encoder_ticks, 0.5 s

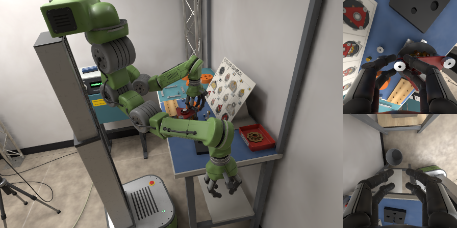R joints 64 -17 74 51 137 132 -97, 286 -576 131, 10 -2 -99, -97 24 -10, 25, tips 18 -20 146, 18 21 147, -18 21 147, -18 -20 147. L joints -35 16 18 84 109 160 155, 456 -64 118, 0 0 -100, -98 -20 0, 13, tips 19 15 146, 18 -15 147, -18 -15 147, -18 15 147. Torso joints 780. Base. Camera 9 -951 759, 27 79 -56, 92 -38 -11
2779,1857,2885,2630,3604,3546,943,25,18,-20,146,18,21,147,-18,21,147,-18,-20,147,1652,2226,2251,2999,3289,3873,3816,13,19,15,146,18,-15,147,-18,-15,147,-18,15,147,780,0,0,2048

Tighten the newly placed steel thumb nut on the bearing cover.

2779,1857,2885,2629,3604,3546,943,25,18,-20,146,18,21,147,-18,21,147,-18,-20,147,1655,2223,2254,2999,3295,3869,3806,5,19,10,146,18,-10,147,-18,-10,147,-18,10,147,780,0,0,2048
